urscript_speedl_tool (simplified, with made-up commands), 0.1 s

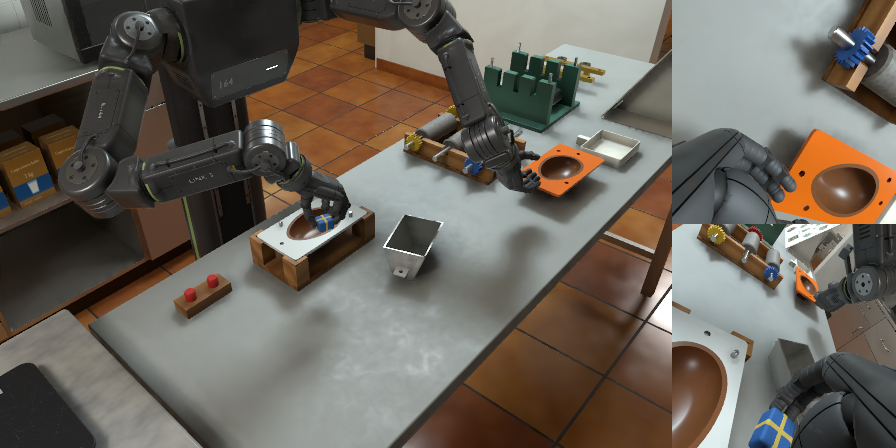R -47 632 875, 0 100 -1, 93 0 37, 26, tips 13 19 104, 20 56 105, 6 57 105, -9 35 47, -18 35 43. L 377 649 1061, 86 14 49, 18 -98 -2, 23, tips 13 -21 105, 18 -57 105, 3 -57 105, -10 -58 102, -23 -59 92. Base. Camera 761, -2 59 80, 100 4 0

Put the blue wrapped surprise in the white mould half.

right: speedl(in_tool([0.123, 0.017, 0.028, 0.00, 0.00, -0.71]), a=5)
right: rq_move(220)
right: set_thumb([0.000, 0.000, 0.000])
right: set_index([0.000, 0.000, 0.000])
right: set_middle([0.000, 0.000, 0.000])
right: set_ring([0.000, 0.000, 0.000])
right: set_little([0.000, 0.000, 0.000])
left: speedl(in_tool([0.000, 0.000, 0.000, 0.00, 0.00, 0.00]), a=5)
left: rq_move(183)
left: set_thumb([0.000, 0.000, 0.000])
left: set_index([0.000, 0.000, 0.000])
left: set_middle([0.000, 0.000, 0.000])
left: set_ring([0.000, 0.000, 0.000])
left: set_little([0.000, 0.000, 0.000])
set_base([0.000, 0.000, 0.00])
